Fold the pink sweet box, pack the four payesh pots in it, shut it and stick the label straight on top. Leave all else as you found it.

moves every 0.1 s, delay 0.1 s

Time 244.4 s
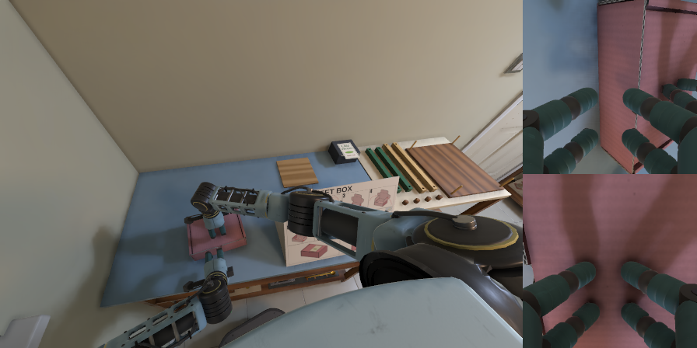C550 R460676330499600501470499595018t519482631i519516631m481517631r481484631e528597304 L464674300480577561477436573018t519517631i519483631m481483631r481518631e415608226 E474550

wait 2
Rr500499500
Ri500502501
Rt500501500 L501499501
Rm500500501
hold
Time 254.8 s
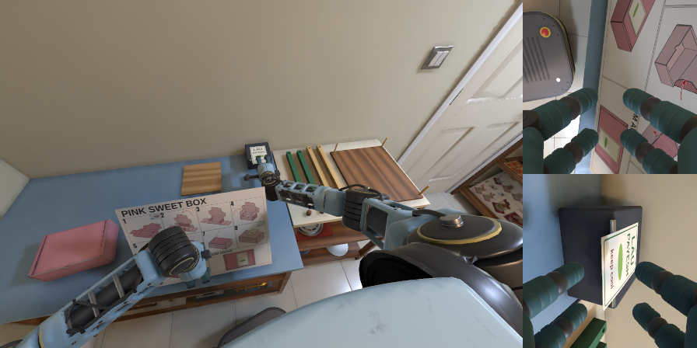C550 R503661398485542590493409541037t519473631i519526631m481526631r481473631e561599306 L458645288496599513470486594018t519517631i519483631m481483631r481517631e404599230 E474550

hold
hold
hold
hold
R498498499
hold
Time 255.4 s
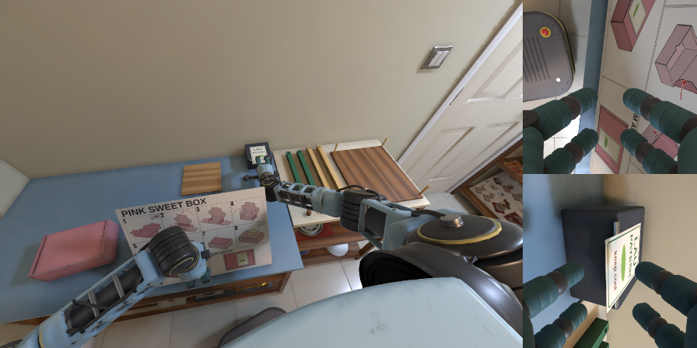C550 R502662398486542590493409541037t519473631i519526631m481526631r481473631e561600306 L458645288496599513470486594018t519517631i519483631m481483631r481517631e404599230 E474550

hold
hold
hold
R500502505t500505500i500495500m500496500r500505500
R500505512500501500500
R499508517t500505500r500505500
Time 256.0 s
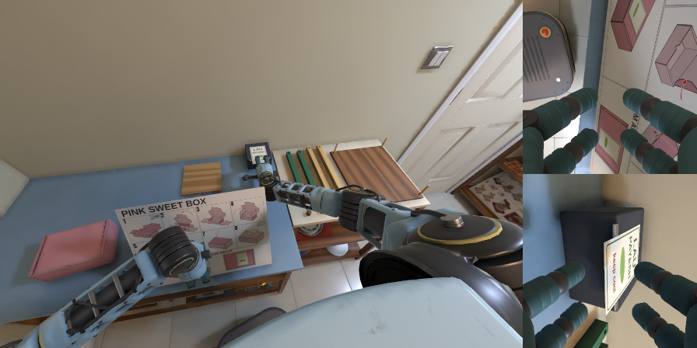C550 R502662399486542590494409541033t519475631i519525631m481525631r481475631e560600306 L458645288496599513470486594018t519517631i519483631m481483631r481517631e404599230 E474550

R498508517499501500500t500505500i500496500m500496500r500505500
R499505511t500505500i500496500m500496500r500505500
R500502505t500505500i500496500r500505500
Rt500505500i500496500m500496500r500505500
Rt500505500i500496500m500496500r500505500
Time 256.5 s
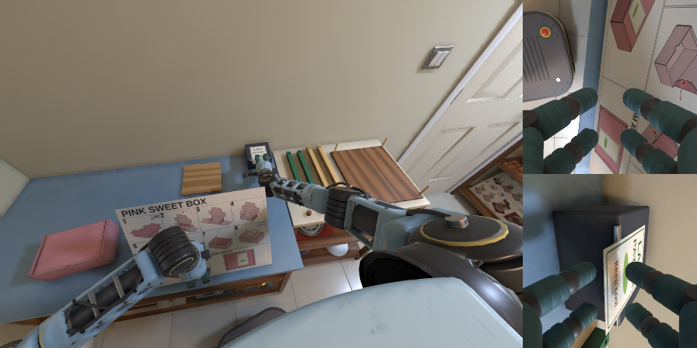C550 R501665405486543589494410542020t519483631i519519631m481520631r481482631e552599307 L458645288496599513470486594018t519517631i519483631m481483631r481517631e404599230 E474550

Rt500505500i500496500r500505500
Rt500505500i500496500m500496500r500505500
Rt500505500i500496500m500496500r500505500
Rt500505500i500496500r500505500
Rt500505500i500496500m500496500r500505500
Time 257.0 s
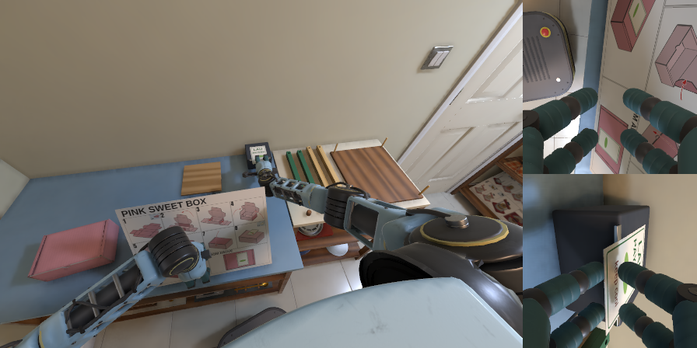C550 R501665405486543589494410542007t519490631i519513631m481514631r481489631e551599307 L458645288496599513470486594018t519517631i519483631m481483631r481517631e404599230 E474550

Rt500505500i500501500m500496500r500505500
Rr500505500
R500498499m500496500
R500495499m500496500
R500491499t500502499i500498499m500499499r500503498
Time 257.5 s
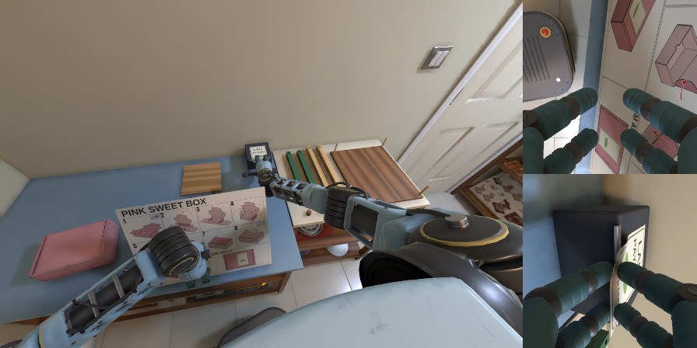C550 R501665405486543589494410542001t519496631i519513631m481510631r481495631e551599307 L458645288496599513470486594018t519517631i519483631m481483631r481517631e404599230 E474550

R500484499t500506497i500491497m500493497r500509496
R501476499500499500500t500509495i500486494m500487493r500515492
R504458498501495500500t500509495i500485494m500485493r500516492e538487509
R507440497501490500500i500487494
R507427496501489500500m500485493r500514492
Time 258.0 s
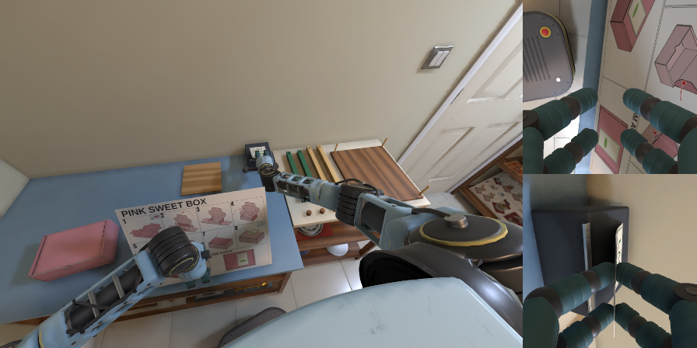C550 R502655405484542589493409542000t519498630i519510630m481509630r481497630e559597308 L458645288496599513470486594018t519517631i519483631m481483631r481517631e404599230 E474550

R504422493500491500500
R498421488e537467511
R491422483e526470510
R483426476500500500500e514475510
R479432473500501500500
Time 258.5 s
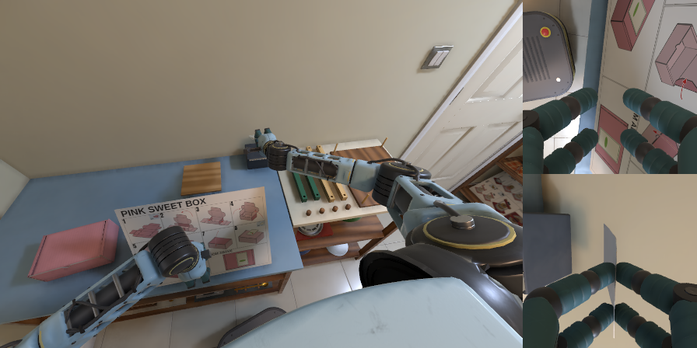C550 R501624401476543587489409541000t519498630i519510630m481509630r481497630e577585313 L458645288496599513470486594018t519517631i519483631m481483631r481517631e403599230 E474550

R483452478
R491473487
hold
hold
hold
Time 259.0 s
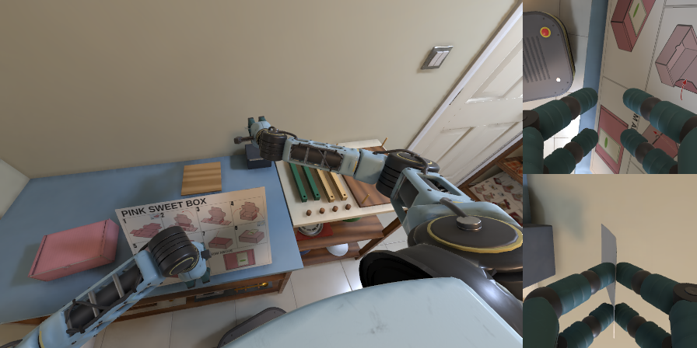C550 R497609395477543587489410541000t519498630i519510630m481509630r481497630e579580315 L458645288496599513470486594018t519517631i519483631m481483631r481517631e404599230 E474550

hold
B501502500
B502509500
B505519500
B508529500
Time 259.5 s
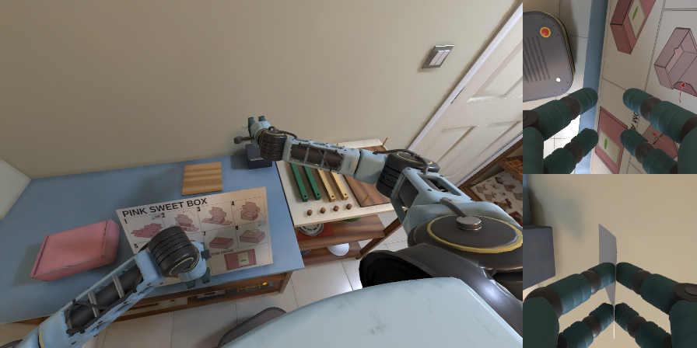C550 R496609395477543587490410541000t519498630i519510630m481509630r481497630e578580315 L457645288495599513470486594018t519517631i519483631m481483631r481517631e403599230 E474550

B510538501
B512546501
B513553500
B515558500
B516561501
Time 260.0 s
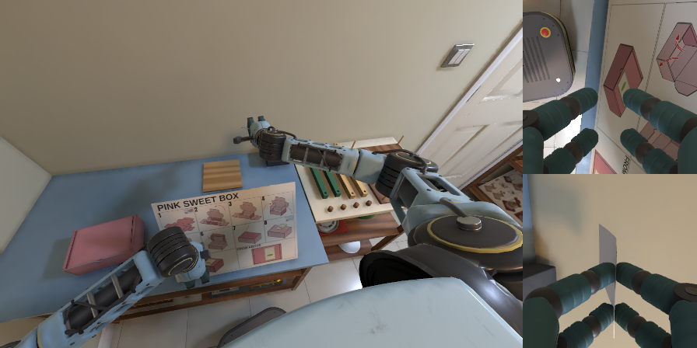C550 R496609395477543587489410541000t519498630i519510630m481509630r481497630e581580316 L458645288496599513470486594018t519517631i519483631m481483631r481517631e406599230 E474550

B517564501
B517566501
B517565500
B516562500
B515559501
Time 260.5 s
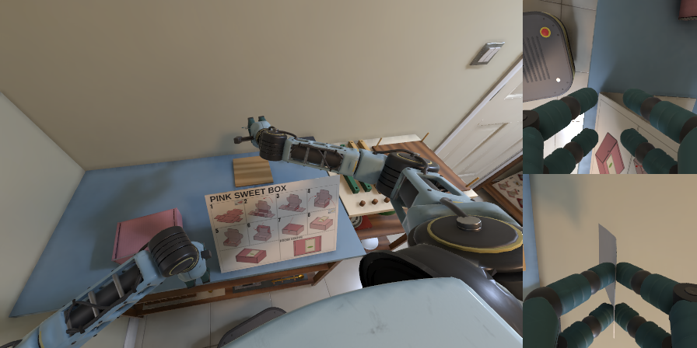C550 R497609395477543587489410541000t519498630i519510630m481509630r481497630e579580315 L458645288496599513470486594018t519517631i519483631m481483631r481517631e404599230 E474550

R502499499 B514554501
L502499499 B512547500
B510540500
B508531501
B506522500
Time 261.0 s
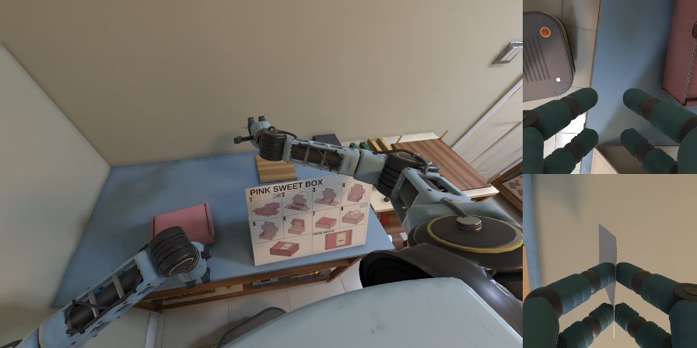C550 R497609395477543588489409541000t519498630i519510630m481509630r481497630e582580316 L459645288496599514470486594018t519517631i519483631m481483631r481517631e407599231 E474550

Rt500507497i500487494m500485492r500513493 B503512500
hold
hold
hold
hold
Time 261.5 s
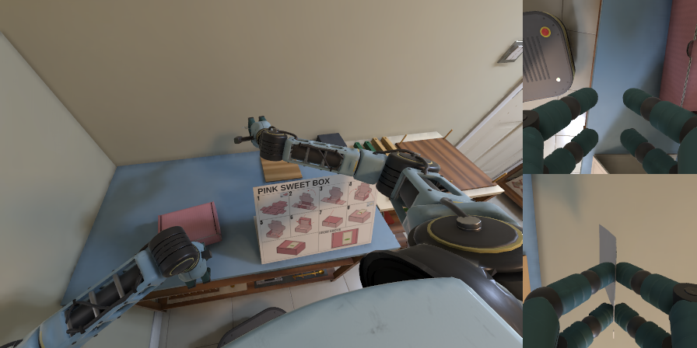C550 R497609395477542588490409541000t519498630i519510630m481509630r481497630e579580315 L458645288496599514470486594018t519517631i519483631m481483631r481517631e404599230 E474550

hold
hold
hold
hold
hold
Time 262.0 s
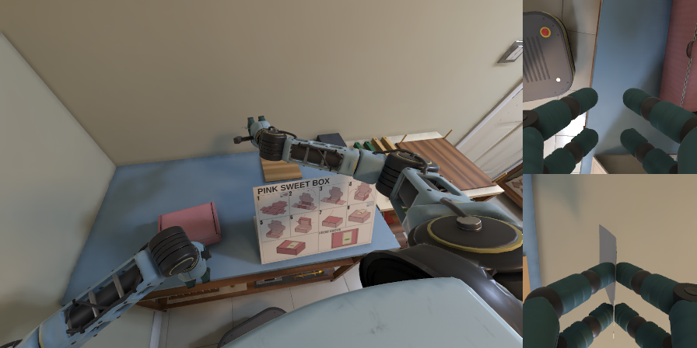C550 R496609395477543587489409541000t519498630i519510630m481509630r481497630e579580315 L458645288496599513470486594018t519517631i519483631m481483631r481517631e404599230 E474550

E507500
E530501
E562502
E591503
E606504
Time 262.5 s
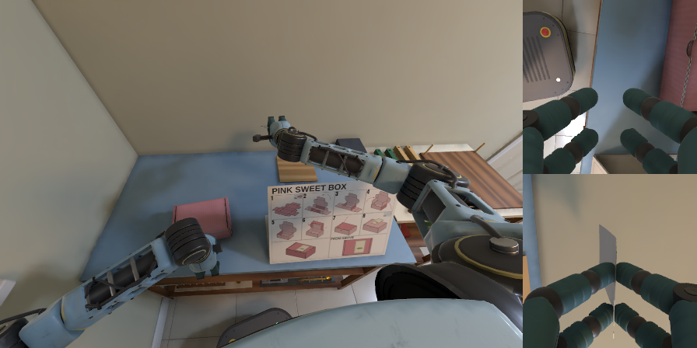C551 R522609394491543590496409542000t519498630i519510630m481509630r481497630e591580302 L467645294498599514485486598018t519517631i519483631m481483631r481517631e405599245 E483551

E602504
Rm500486492r500512493 E577503
Rt500506497i500488494m500487492r500511493
hold
Rt500505497m500487493
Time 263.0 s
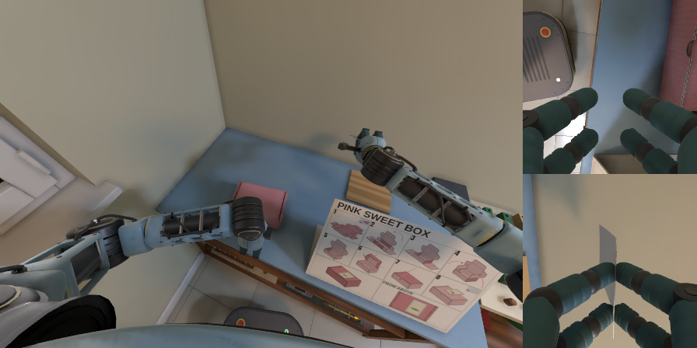C552 R588609370529543586514409540000t519498630i519510630m481509629r481497630e613580258 L497645303504599514528486595018t519517631i519483631m481483631r481517631e420599285 E508552

Rr500510494
Ri500489494m500488494
hold
Rt500505497m500489494r500510495
R489501498m500488494 L496500507
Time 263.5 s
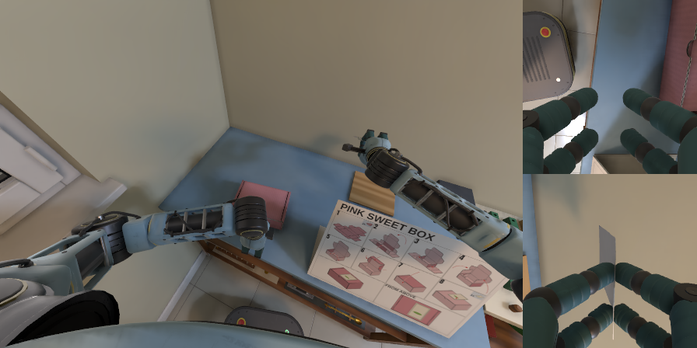C552 R590609369530543585515409540000t519498630i519510629m481509629r481497629e613580257 L498645303504599514529486595018t519517631i519483631m481483631r481517631e420599286 E509552

R467506496t500506497 L489500522499500500500
R445511494500499500500r500511495 L483500538
R432514493i500489495m500487494 L478500547498500500500
R428516492t500507497e465521522 L476501551498500500500
R427518489500499500500i500488495r500512494e463521521 L476501551498500501500
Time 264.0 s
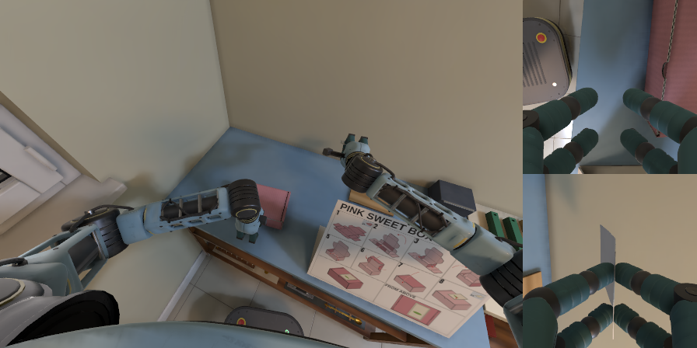C552 R573612368530543585514410540000t519498629i519510629m481509629r481497630e607585261 L493645315504599512529488595018t519517631i519483631m481483631r481517631e418596288 E509552

R430519486r500511494e462520518 L477500551
R435520483i500487495m500486494r500513494e462520514 L478499551499500501500
R441520482501499500500 L478500551499500500500
R446521480 L477500551498500500500
R451522479500499500500 L477500551
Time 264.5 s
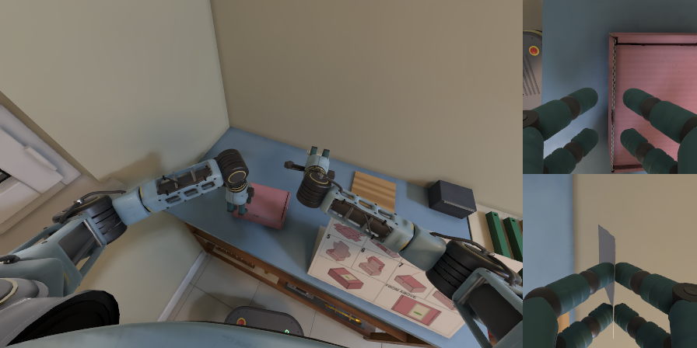C552 R546621362529542586514409540000t519498630i519509630m481509630r481497630e592593268 L484645336503600509529491595018t519517631i519483631m481483631r481517631e417590292 E509552

R454524477500499500500 L477500550499500501500
R457524475 L478500550499500501500
R458525474500499500500e472513498 L478500550499500501500
R459525474e471511498 L481499543
R459526474500499500500 L488499527
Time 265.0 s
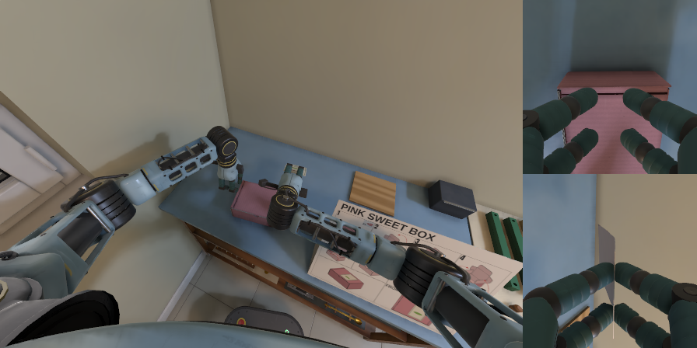C552 R528631353528542586513409540000t519498630i519509630m481509630r481497630e579600267 L475646357502600505529494595018t519517631i519483631m481483631r481517631e421586297 E509552

R459526474
R459525473 L498499503
R459525473500499500500
R459525473
R465522477
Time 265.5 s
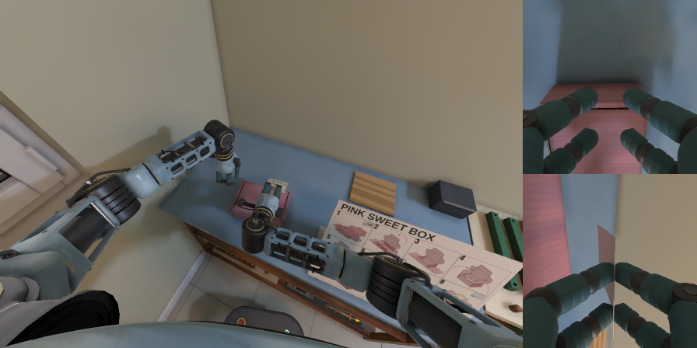C552 R511642343528542586513409540000t519498630i519509630m481509630r481497630e566605265 L472646363502600506529494595018t519517631i519483631m481483631r481517631e424584300 E509552

R478514485
R490506492
hold
hold
hold
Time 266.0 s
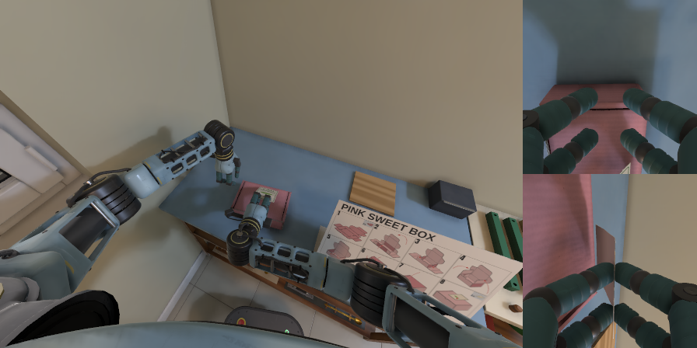C552 R503646338527542587512409540000t519498630i519509630m481509630r481497630e558607263 L473646363502600506529494595018t519517631i519483631m481483631r481517631e424584300 E509552

hold
hold
R501500499
R502500498 L502499499
hold
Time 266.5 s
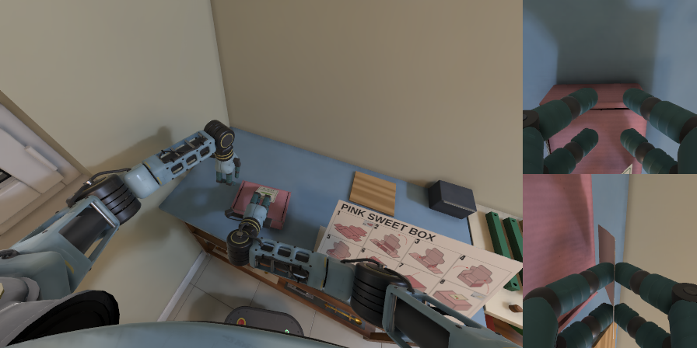C552 R503646338527542586512409540000t519498630i519509630m481509630r481497630e558607263 L473646363502600506529494595018t519517631i519483631m481483631r481517631e424584300 E509552

R502500498
hold
hold
R503509500500499500500
R504517501500499501500e500499501 L503499498
R503522499498499501500 L517501495499500500500
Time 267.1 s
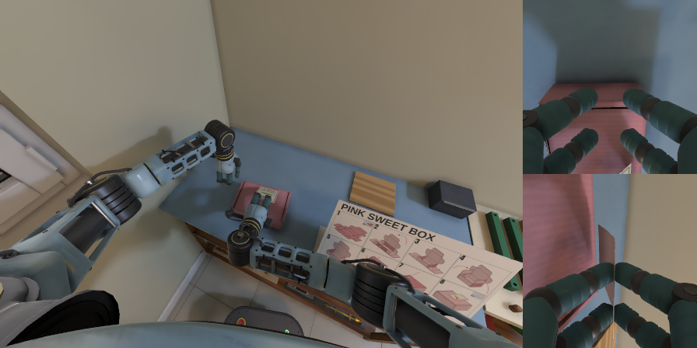C552 R504647338527542587512409540000t519498630i519509630m481509630r481497630e558607262 L473646363502600506529494595018t519517631i519483631m481483631r481517631e424584300 E509552

R501522497496499502500 L534503493
R500521494494500502500 L547505491
R500520493492500503500 L553505490499501501500
R500517494491500503500 L554505489
R499514495490500503500 L553505490
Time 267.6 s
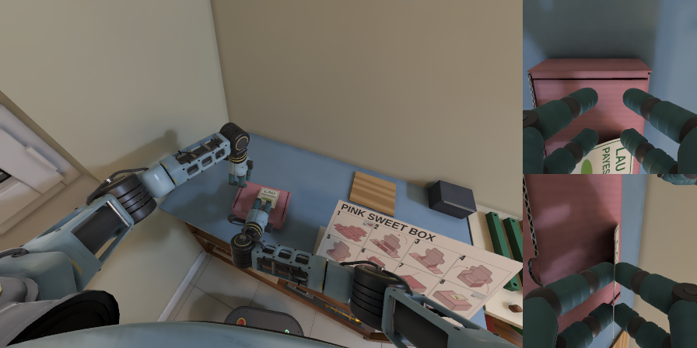C552 R504657337526547584514412545000t519498630i519509630m481509630r481497630e557608261 L486648360502600504530495595018t519517631i519483631m481483631r481517631e433585301 E509552

L553507489499500500500
L550510489
R500501498498500501500 L539521489
L525531489
L512533491
